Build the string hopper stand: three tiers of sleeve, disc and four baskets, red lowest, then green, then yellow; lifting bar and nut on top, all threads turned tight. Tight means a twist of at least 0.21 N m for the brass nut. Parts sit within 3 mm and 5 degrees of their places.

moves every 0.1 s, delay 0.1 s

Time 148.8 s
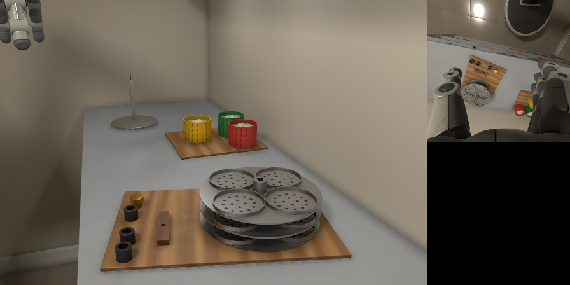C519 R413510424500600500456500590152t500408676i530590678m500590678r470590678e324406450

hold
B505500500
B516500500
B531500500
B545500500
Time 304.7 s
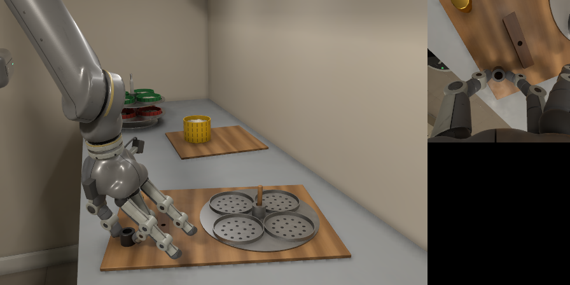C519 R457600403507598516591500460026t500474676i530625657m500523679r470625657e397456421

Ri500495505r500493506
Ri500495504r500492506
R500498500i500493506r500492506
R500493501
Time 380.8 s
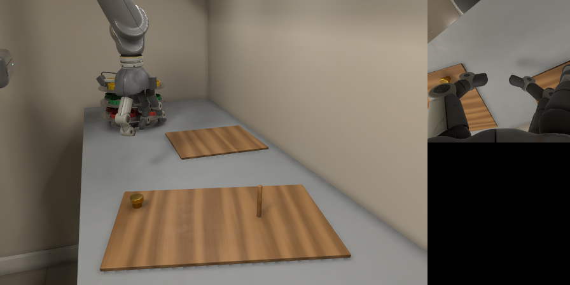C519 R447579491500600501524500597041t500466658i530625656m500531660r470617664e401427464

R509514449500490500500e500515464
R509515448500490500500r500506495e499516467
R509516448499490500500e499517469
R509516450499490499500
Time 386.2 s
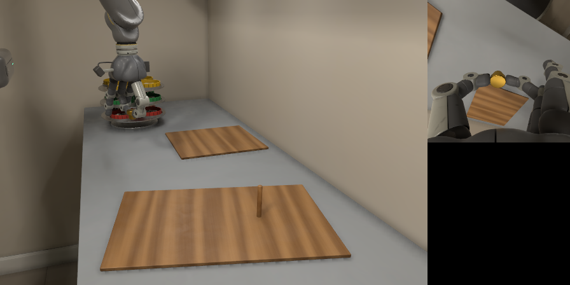C519 R439571517500600500435500576026t500473658i530599675m500522660r470606671e401425467

R490483548501488500500
R490483549501489500500
R490484549500489501500
R490485549500489501500
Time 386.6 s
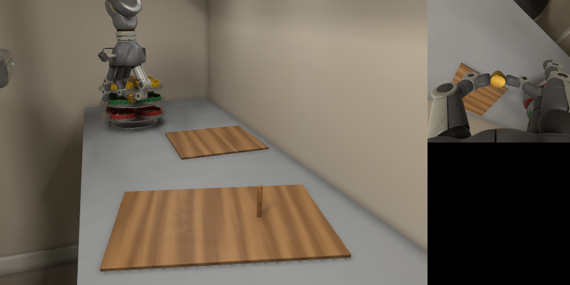C519 R435564538500600500422501563026t500473658i530599675m500522660r470606671e401424477

R491486549501489500500
R490486549501489500500
R490485550500488500500
R490486550500489500500e509509525
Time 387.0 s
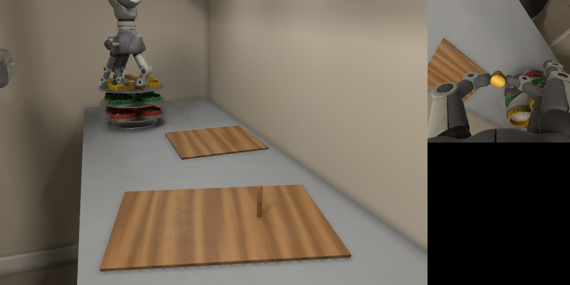C519 R430558560500600500412500548026t500473658i530599675m500522660r470606671e404426487

R490487550501489500500
R490489549501489500500
R490489550500490500500
R490490550500490500500
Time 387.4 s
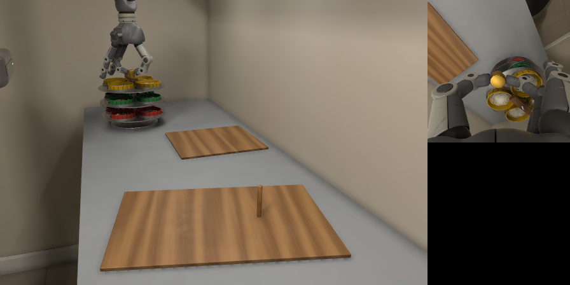C519 R426552583500600500406500533026t500473658i530599675m500522660r470606671e407430500

R490492551501490500500
R490494550501490500500
R490495550500491499500e501519536
R490498549500492499500
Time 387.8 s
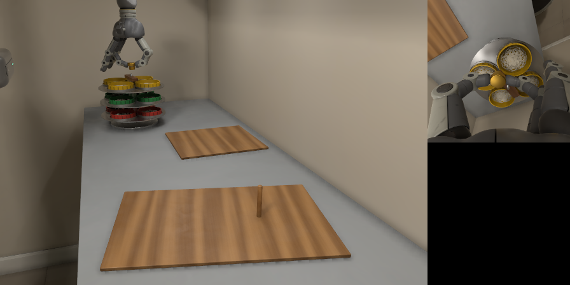C519 R422549605499600499402500518026t500473658i530599675m500522660r470606671e409436515

R490502545501493500500
R492504534501495500500
R495504522501497500500
R498502510501498499500
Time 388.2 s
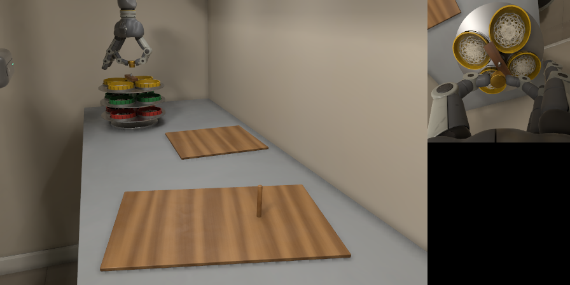C519 R418550623499600499400499509026t500473658i530599675m500522660r470606671e408445531

hold
hold
hold
R500499500
